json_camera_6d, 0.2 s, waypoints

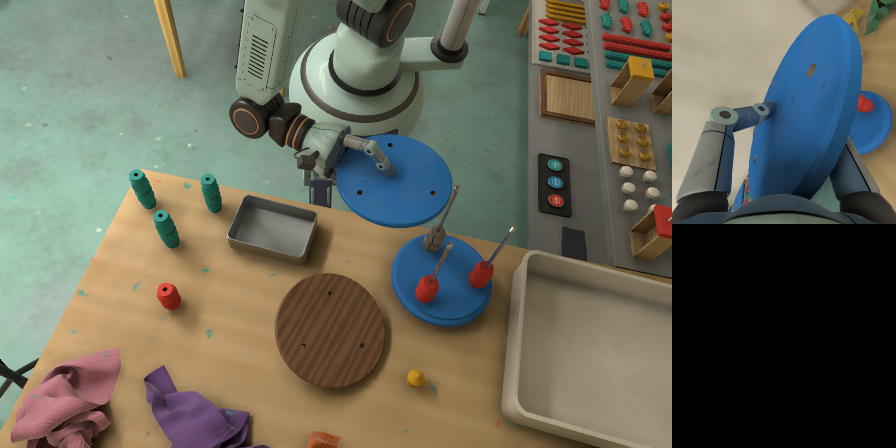R 85 -77 825, 87 47 -13, -13 47 87, 3, tips 0 -17 144, 6 3 146, -3 4 146. Base. Camera 962, 6 -52 -85
{"arm": {"position": [0.085, -0.077, 0.825], "rotation": [-0.469, 0.747, -0.471, -0.126, 0.471, 0.873], "gripper": 0.003, "thumb": [0.000, -0.017, 0.144], "index": [0.006, 0.003, 0.146], "middle": [-0.003, 0.004, 0.146]}, "base": [0.000, 0.000, 0.000]}

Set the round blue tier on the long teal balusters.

{"arm": {"position": [0.034, -0.085, 0.830], "rotation": [-0.592, 0.682, -0.430, -0.117, 0.455, 0.883], "gripper": 0.056, "thumb": [0.000, 0.020, 0.116], "index": [-0.037, -0.021, 0.088], "middle": [0.040, -0.023, 0.085]}, "base": [0.000, 0.000, 0.000]}
